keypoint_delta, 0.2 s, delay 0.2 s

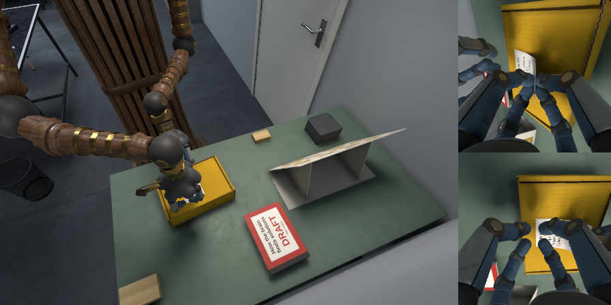R -166 712 326, -3 100 4, 32 -3 95, 24, tips 0 -22 179, 22 0 179, 0 22 179, -21 0 178. L -186 739 429, 30 75 -59, -87 47 15, 4, tips 0 13 177, 13 1 176, 1 -11 178, -11 0 178. Base. Camera 849, -2 81 58, 100 2 0

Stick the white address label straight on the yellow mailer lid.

R524511514501500495503500503t500501500m499501499r500500500 L501506498500505507493510508t500498498i496499498m499507496r507499497 B500500500
